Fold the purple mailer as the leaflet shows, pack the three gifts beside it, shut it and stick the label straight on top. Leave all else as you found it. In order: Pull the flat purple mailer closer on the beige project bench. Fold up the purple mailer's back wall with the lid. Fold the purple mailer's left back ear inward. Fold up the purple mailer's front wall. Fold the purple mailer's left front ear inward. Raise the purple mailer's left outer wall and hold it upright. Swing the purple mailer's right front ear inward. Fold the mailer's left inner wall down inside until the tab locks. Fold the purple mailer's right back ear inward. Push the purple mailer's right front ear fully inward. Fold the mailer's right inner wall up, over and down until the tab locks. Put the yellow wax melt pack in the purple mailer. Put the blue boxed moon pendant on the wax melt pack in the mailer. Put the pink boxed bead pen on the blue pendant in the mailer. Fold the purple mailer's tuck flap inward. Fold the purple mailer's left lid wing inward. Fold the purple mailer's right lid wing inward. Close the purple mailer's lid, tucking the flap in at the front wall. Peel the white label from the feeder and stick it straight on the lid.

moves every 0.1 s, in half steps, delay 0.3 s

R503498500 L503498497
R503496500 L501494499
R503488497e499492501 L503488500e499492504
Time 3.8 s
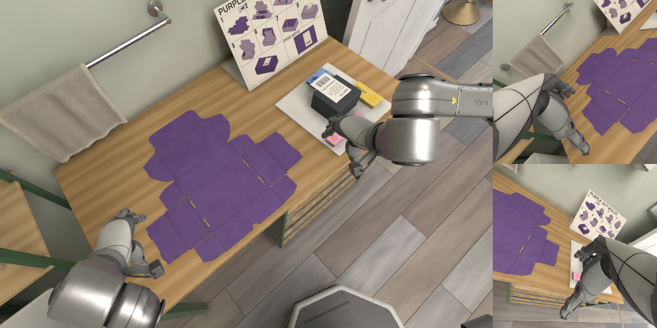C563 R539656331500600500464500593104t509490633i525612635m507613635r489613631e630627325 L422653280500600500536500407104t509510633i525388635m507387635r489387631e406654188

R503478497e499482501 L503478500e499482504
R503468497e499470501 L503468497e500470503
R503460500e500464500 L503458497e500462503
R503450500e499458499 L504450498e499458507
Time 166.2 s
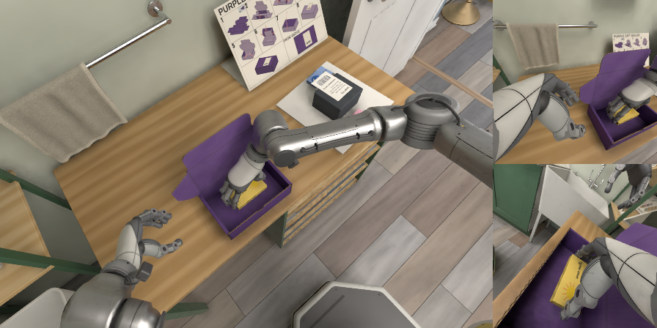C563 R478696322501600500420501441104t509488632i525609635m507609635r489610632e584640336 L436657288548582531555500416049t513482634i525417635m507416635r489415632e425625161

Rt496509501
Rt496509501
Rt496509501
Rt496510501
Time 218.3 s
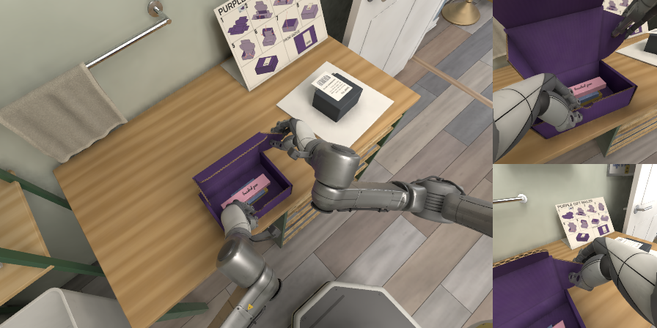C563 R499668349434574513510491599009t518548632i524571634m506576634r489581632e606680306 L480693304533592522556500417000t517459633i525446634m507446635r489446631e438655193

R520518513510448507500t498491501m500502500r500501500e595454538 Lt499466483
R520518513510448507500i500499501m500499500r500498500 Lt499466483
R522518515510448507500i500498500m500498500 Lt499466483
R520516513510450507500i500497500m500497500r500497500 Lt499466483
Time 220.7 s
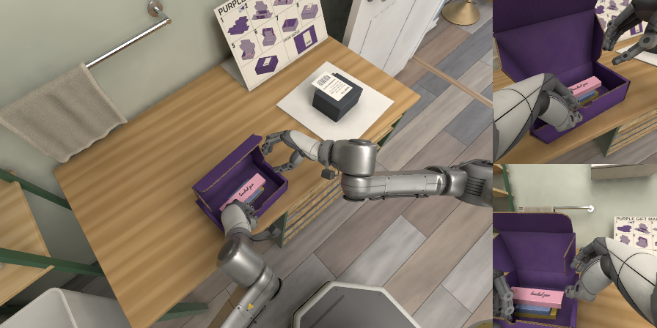C563 R495674337433574493453465581038t514523634i525577635m506579635r489579632e623676311 L480693305532592522556500417000t517459633i525445634m507447635r489449629e438655193

Lt497466483i498514494m499512493
Ri500501500 Lt497466483i498515493m499513492
Ri500501500 Lt498466483i498514493r500501499
R501500499i500502500 Lt497466483
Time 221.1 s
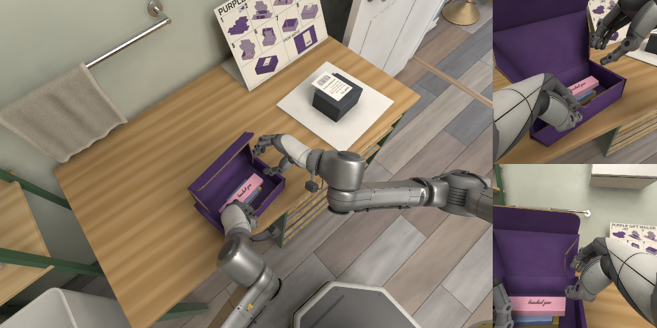C563 R490673337434575502459461582038t514523634i525577636m506579635r489579632e616679308 L480693304532592523557500418000t517459633i523444634m507447635r489450629e438655193

Lt497466483i499515493m500511493
Lt497467483
Ri500501500 Lt497467483i500516493
Lt496467483
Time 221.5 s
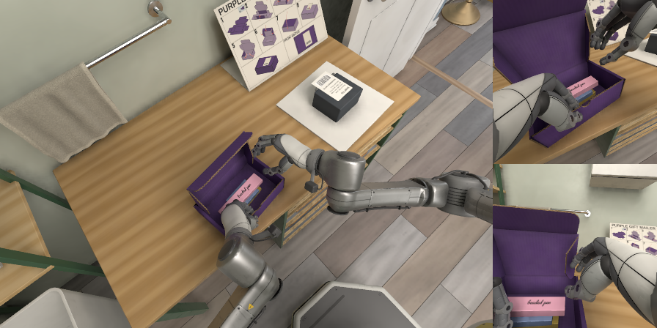C563 R490674337434575502459461582039t514523634i525578635m506579635r489579632e616679308 L480693305532592523556500417000t517459633i521444634m505448635r489450629e438655193

Lt496467483
R496500499501492499500 L503500500t496467483i498514494
R486504504500478500500 L503504500t496467483i497513494
R478506504500478500500 L503506500t496466483e497496503
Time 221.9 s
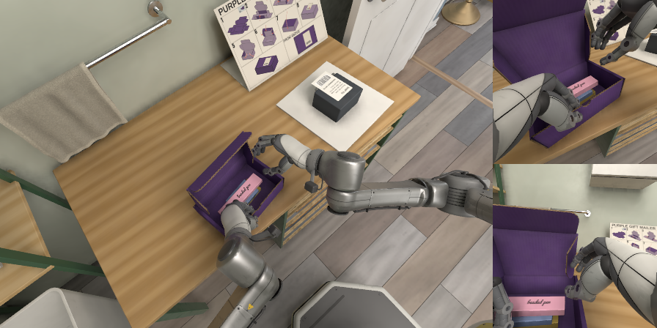C563 R490674337434575502459461582039t514523634i525579635m506579635r489579632e616679308 L480693304532592522557500418000t517459633i525444634m506448634r489450629e438655193

R476504503504490498500 Lt497467483i496513494
R474500498507500498500 L501508499t496467483i497514494
R472498499508506500500 Lt496467483
R472496501508510500500 Lt496467483i497515493m499511494
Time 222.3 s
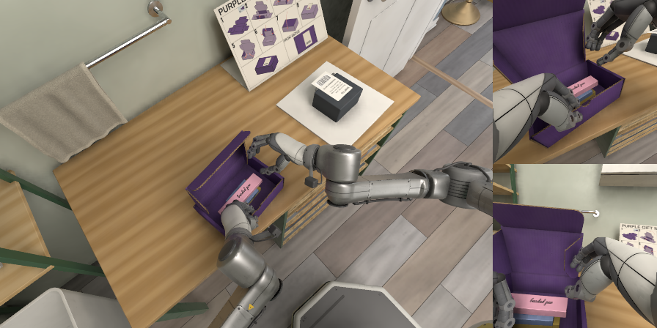C563 R486675337434575496450460577039t514523634i525579635m506579635r489579632e616675312 L480693305532592523557501418000t517459633i524444635m506448634r489450629e438655193

R473498503508510500500 L501510499t496467483
R475498504506508500500 Lt496467483
R475498507503504500500 Lt496467483i499515493m496513492
R476500511 L501512499t496467483
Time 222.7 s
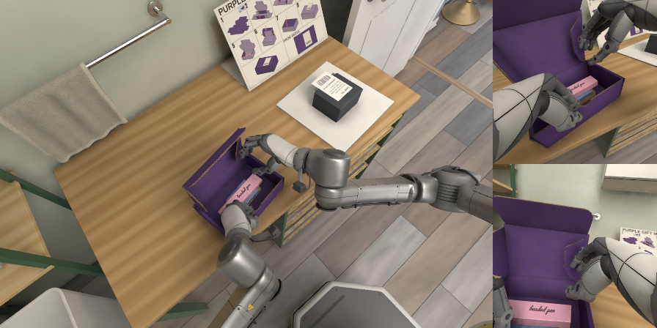C563 R480674338435576504453456577039t514523634i525578635m506579635r489579632e608678310 L480693305532592523557501418000t517459633i522444634m509447635r489450629e438655193

R477502514 Lt496467483
R482504511 Lt496467484i498514494m497513493
Ri500501501 Lt496467484i497513494
Lt496467483i497513494m498512493
